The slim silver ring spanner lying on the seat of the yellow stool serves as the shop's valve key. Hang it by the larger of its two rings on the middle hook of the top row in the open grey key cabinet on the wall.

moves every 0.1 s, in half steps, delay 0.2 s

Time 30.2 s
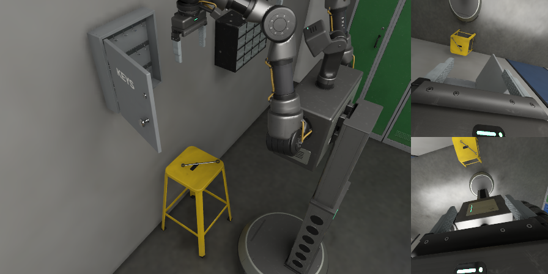C544 R561630542500600500559500581110e623605569 L489632480500600500441500419110e554607480

hold
R500502500 L500502500
R500510500e500510500 L500510500e500510500
R500522500e500524500 L500522500e500524500
R500534500e500536500 L500534500e500536500
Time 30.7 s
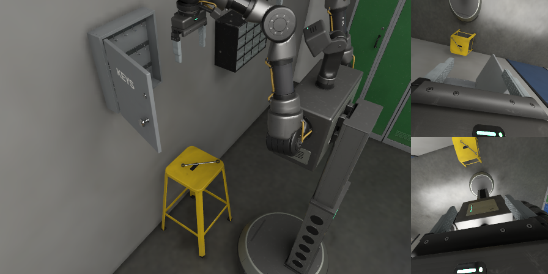C544 R561630542500600500559500581110e623605569 L489633480500600500441500419110e554608480

R500542500e500540500 L500542500e500540500
R500550500e502542500 L500550500e502542500
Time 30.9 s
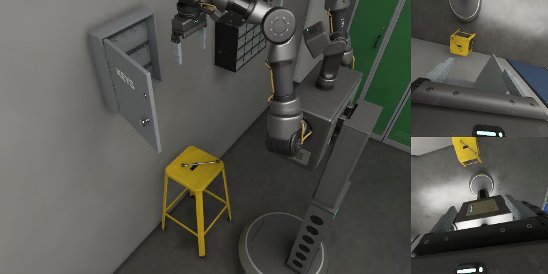C544 R561633542500600500559500581110e623609569 L489635480500600500441500419110e554612480

R500552500e504542499 L500552500e502542500
R500548500e502542500 L502548500e502542500
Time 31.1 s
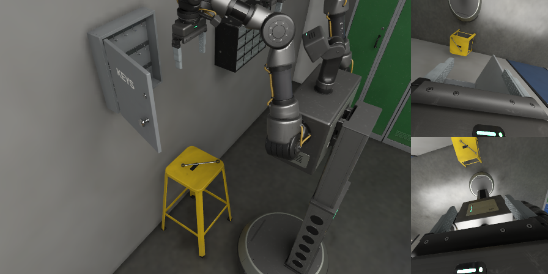C544 R561638542500600500559500581110e623613569 L489640480500600500441500419110e554616480

R502542500e502542500 L502542500e500542500
R502544500e500544500 L500542500e500544500
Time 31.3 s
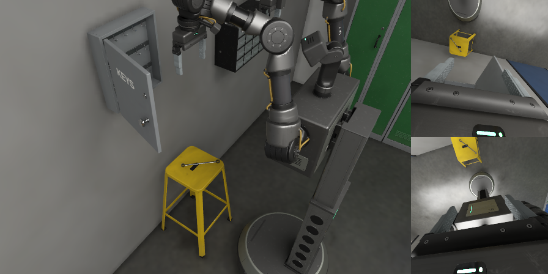C544 R561644542500600500559500581110e623617569 L489646480500600500441500419110e555620480

R500544500e500544500 L500544500e500544500
R500542500e498544500 L500542500e500544500
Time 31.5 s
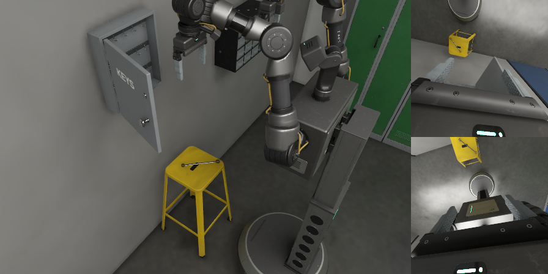C544 R561648542500600500559500581110e623622569 L489650480500600500441500419110e555625480

R500542500e500544500 L500544500e500544500
R500540500e500544500 L500540500e500544500
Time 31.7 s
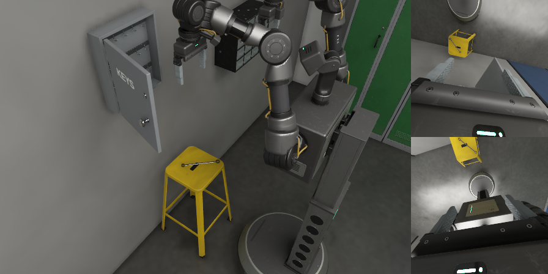C544 R561653542500600500559500581110e623626569 L489655480500600500441500419110e555629480

R500542500e500544500 L500542500e500542500
R502544500e500544500 L500544500e500544500
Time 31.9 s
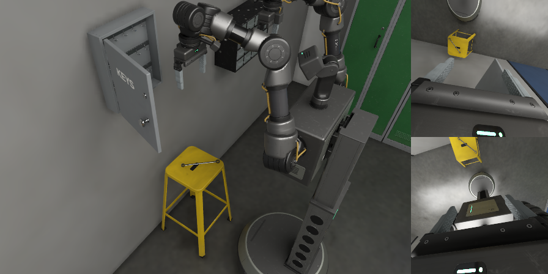C544 R561657542500600500559500581110e623631569 L489659481500600500441500419110e555634480

R500544500e500544500 L500544500e500544500
R500544500e500544500 L500544500e500544500
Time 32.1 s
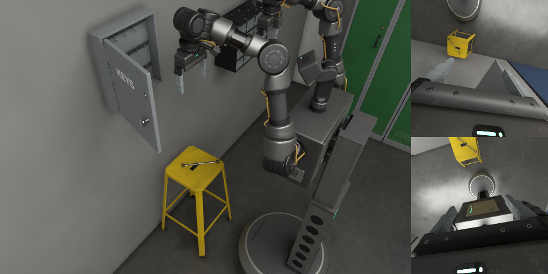C544 R561661542500600500559500581110e623635569 L489664481500600500441500419110e555638480

R500542500e498544500 L500540500e500544500
R500542500e500544500 L502542500e500544500
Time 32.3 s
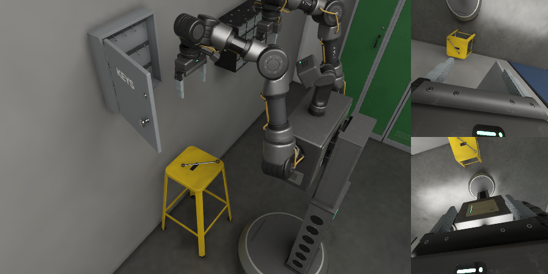C544 R561666542500600500559500581110e623640569 L489668481500600500441500419110e555643480

R500544500e500544500 L502544500e500544500
R500542500e500544500 L500542500e500544500
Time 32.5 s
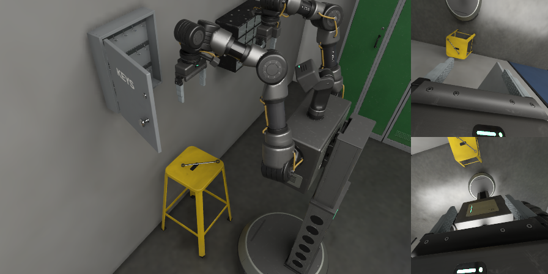C544 R561671542500600500559500581110e623644569 L489673481500600500441500419110e555647480

R502542500e498544502 L500542500e500544500
R500538500e498544502 L500538500e498544502
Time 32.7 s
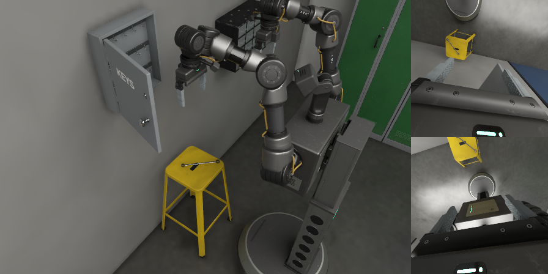C544 R561675542500600500559500581110e623649569 L489677481500600500441500419110e555652480

R500530500e496542503 L500530500e498542502
R500518500e496528501 L500518500e498528502
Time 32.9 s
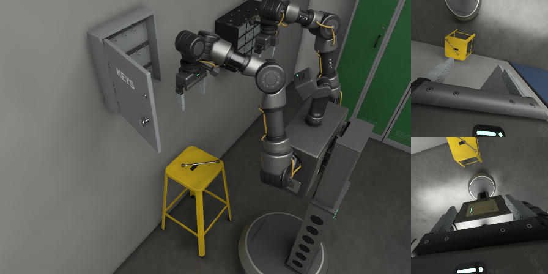C544 R561679542500600500559500581110e623653569 L489682481500600500441500419110e555656480

hold
hold
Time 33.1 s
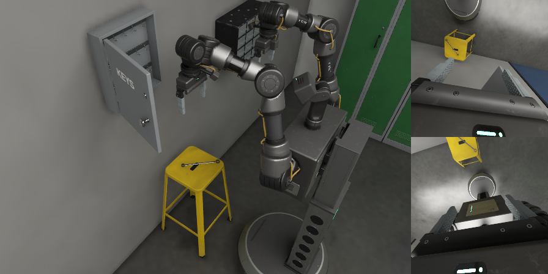C544 R561682542500600500559500581110e623657569 L489684481500600500441500419110e554660481

L496516470500498498460
L489534439499496494460e482498488
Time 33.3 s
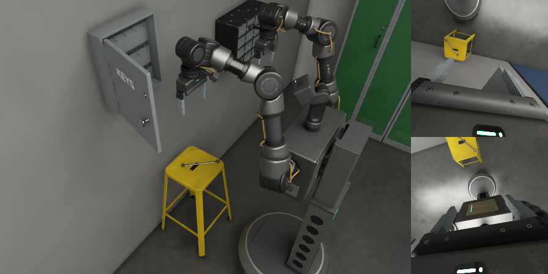C544 R561682542500600500559500581110e623657569 L489685481500600500441500419110e554660481

L487552407499492490460e472502488
L490562388496490488460e462506491
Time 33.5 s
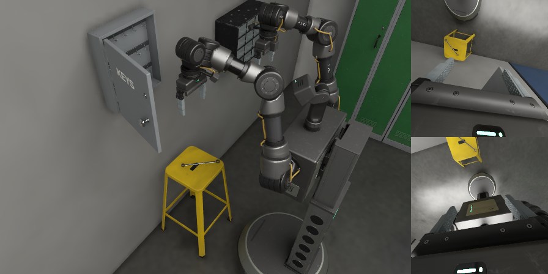C544 R561682542500600500559500581110e623657569 L489687477501600500442500419106e553659479

L504566374492490485460e462504489
L522562372489490481500e463502485
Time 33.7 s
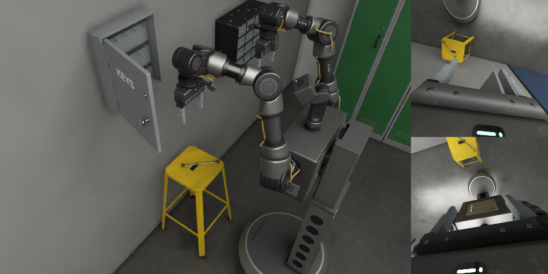C544 R561682542500600500559500581110e623657569 L487692467505600500444502417077e549660478

L540560369485488478500e467502483
L554558371482488472500e472504486
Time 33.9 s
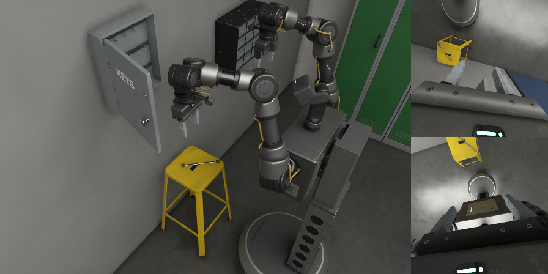C544 R560683542500600500559500581110e623657569 L488699454510599497448503415048e546660476

L574552382479488465500e468516519
L593542402474486457500e456536561
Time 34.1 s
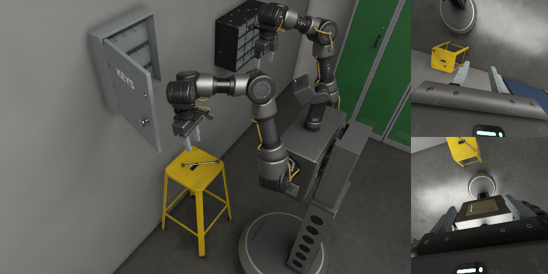C544 R561683542500600500559500581110e623657569 L493705440518598493452503413044e543660474

L611524442471484454500
L619508483473484453500
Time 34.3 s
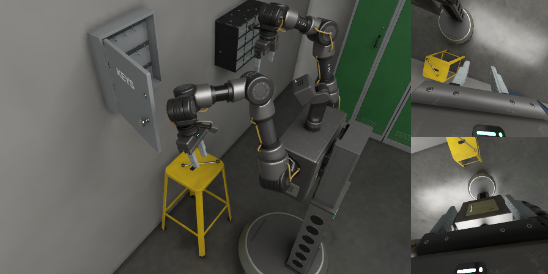C544 R561682541500600500559500581110e623657569 L501710428532594488456503410044e539663478

L613496526476486461500
L603492554479488469500
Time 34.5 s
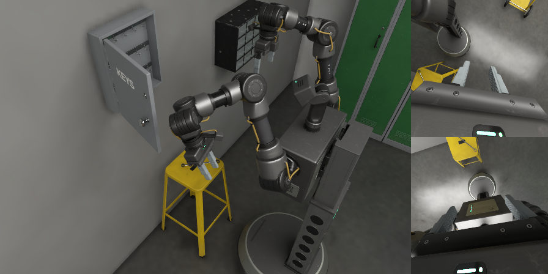C544 R561682541500600500559500581110e623657569 L513713423548586482462501408044e532671491

L589494568480490477500
L571496575479494483500
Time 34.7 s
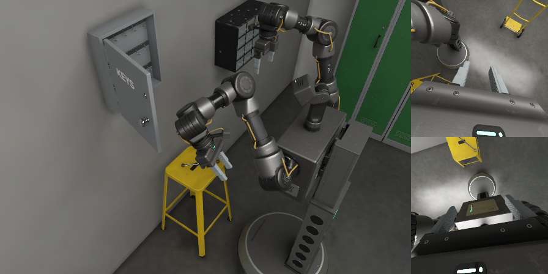C544 R561683542500600500559500581110e623657569 L524712427559578478467499406044e526685505

L560498576480500487500
L552502577480502487500
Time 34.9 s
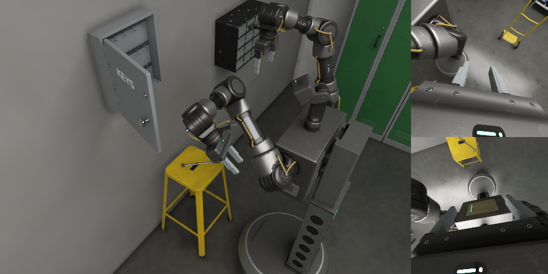C544 R561682542500600500559500581110e623657569 L533711434565572475470495405044e519702515

L546508582475502483500
L539512587471502480500e364726409
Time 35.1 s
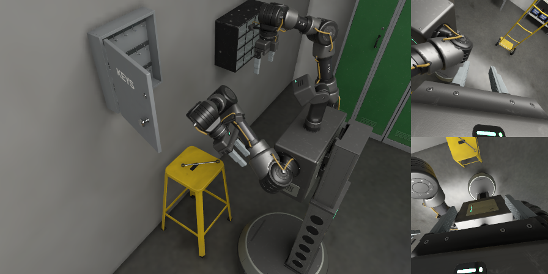C544 R561683542500600500559500581110e623657569 L539711442567568470469490406044e512722519

L542518595469506482500e371684365
L551522598472510488500e394600354
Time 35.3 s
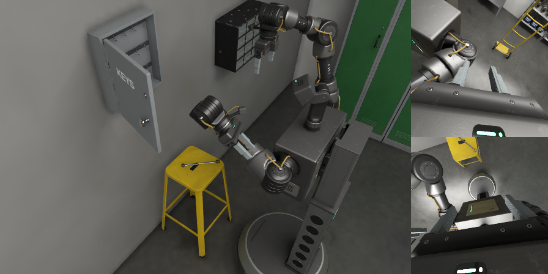C544 R561682542500600500559500581110e623657569 L544712451570561463467483407044e499745512

L559526599475512498500e420518368
L559530588481512507500e438448390
